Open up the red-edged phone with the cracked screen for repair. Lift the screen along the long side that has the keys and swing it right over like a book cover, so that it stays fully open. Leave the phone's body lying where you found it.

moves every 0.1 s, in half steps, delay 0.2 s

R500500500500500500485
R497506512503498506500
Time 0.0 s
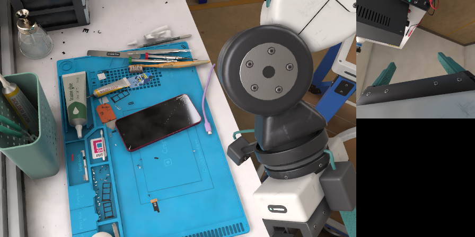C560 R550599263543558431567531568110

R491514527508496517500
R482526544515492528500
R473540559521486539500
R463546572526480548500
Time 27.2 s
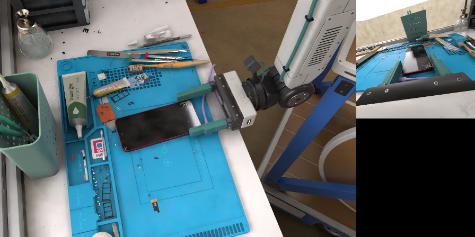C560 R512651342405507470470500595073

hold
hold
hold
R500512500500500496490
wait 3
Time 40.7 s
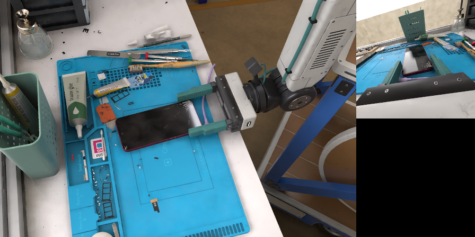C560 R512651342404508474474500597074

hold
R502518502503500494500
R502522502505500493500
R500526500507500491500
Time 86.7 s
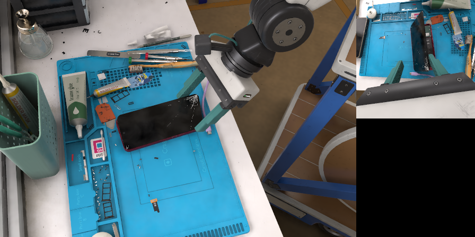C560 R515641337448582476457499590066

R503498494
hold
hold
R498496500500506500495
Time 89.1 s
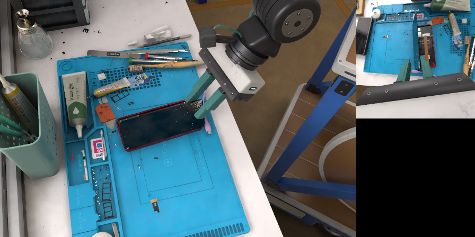C560 R516638338449582474455500589026

hold
R500500500500500500495
hold
R500500500500500500497
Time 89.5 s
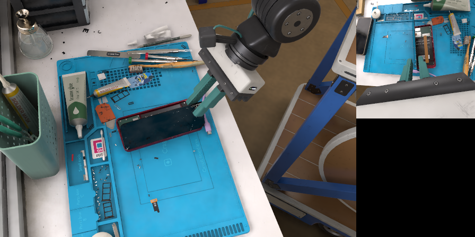C560 R516638338449582474455500589016

hold
R500500500500500500497
hold
hold
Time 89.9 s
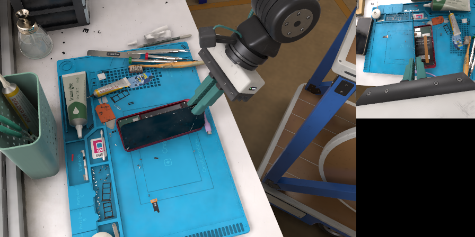C560 R516638338449582474455500589007

hold
R502502500500500500497
hold
R500502498504498502500
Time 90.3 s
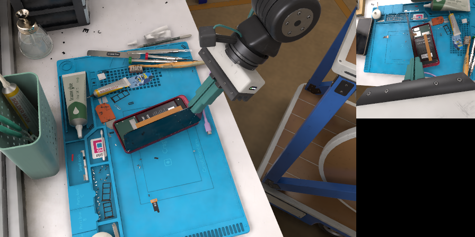C560 R516638338449582474455500589001

R503502494509500505500
R503502492513500506500
R503502488519500508500
R506502487525500513521
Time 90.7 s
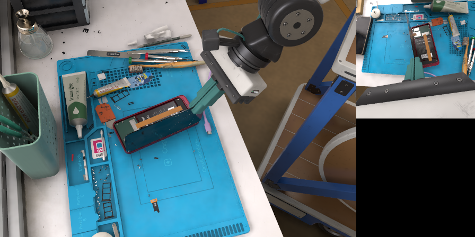C560 R517638337447581477455495589001

R505502489519500510500
R503502494
hold
hold
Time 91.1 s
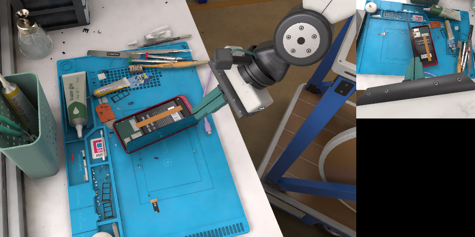C560 R518638335441580489456480587001

R499498494504500502500
R500498486509500505500
R504504480511500505500
R509510477511500505500
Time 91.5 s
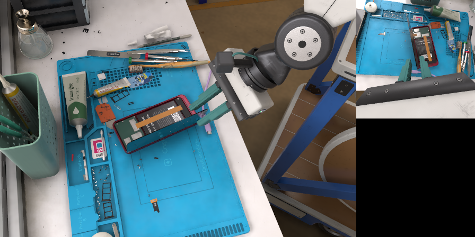C560 R518638334440579491456477587022

R511514475513500506500
R513514473515500508500
R513518477515500508500
R510522481513500506500
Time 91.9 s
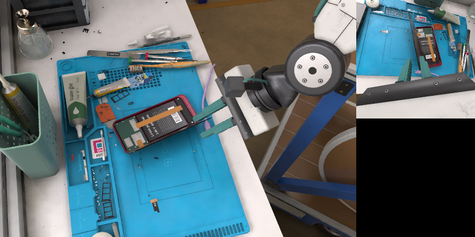C560 R520641329436577499457466584022

R508522485511500505500
R505522489511500507500
R503522492509500505500
R503520492
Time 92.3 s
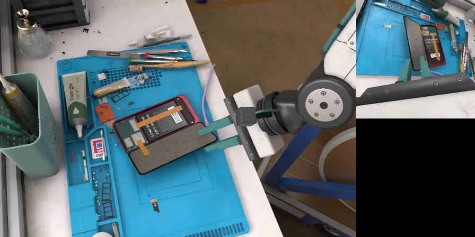C560 R522645325432574506459456580022

R503516494
R500512496
R502510498
R502508498
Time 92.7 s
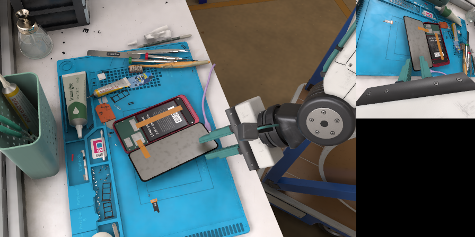C560 R522649323431572508460453579022

R502504498
R502502496
R502500496
hold
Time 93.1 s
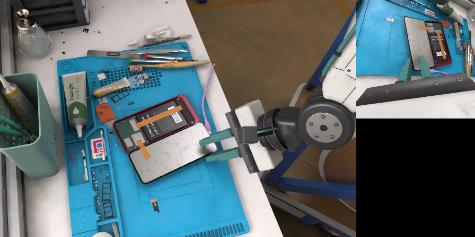C560 R523651323431572508460453579022

hold
R505496493
R508492487
R505492489
hold
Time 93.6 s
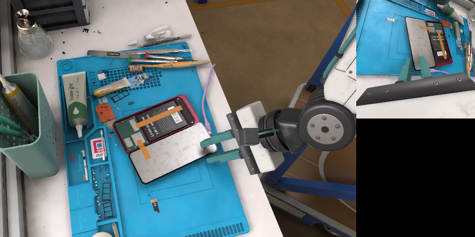C560 R523651322431572508460453579022

hold
hold
R500480502491500495500
R501458504481500492540
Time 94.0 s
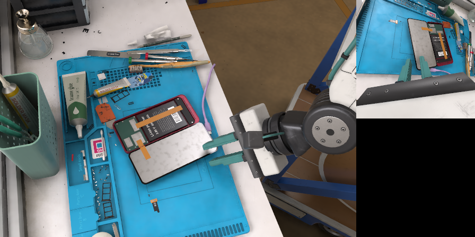C560 R524650320431572508460453579022

R502450516476500497540
R503454529475498505540
R504454535473498509540
R504452535473500509532
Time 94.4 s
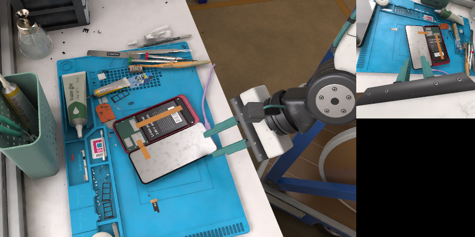C560 R524641323433574498459466584043

R506452533473500507500
R506452533473498507500
R502452534473498507500
R500454534475498507500
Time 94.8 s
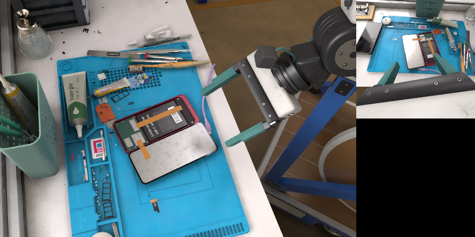C560 R525632330429569484460479589090

R499472522485500504500
R499492506494500501500
hold
R500500500
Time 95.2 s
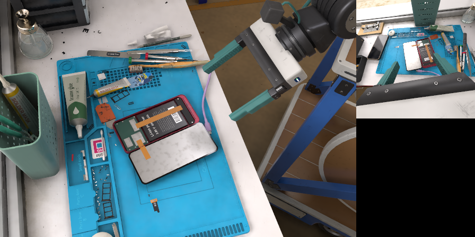C560 R525623336427562472459493591090

hold
hold
hold
hold
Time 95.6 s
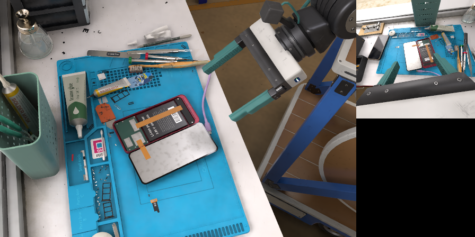C560 R525623336427562471459494591090

hold
hold
hold
hold
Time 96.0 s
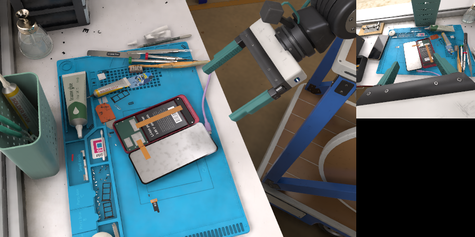C560 R525623336427562471459494591090

done
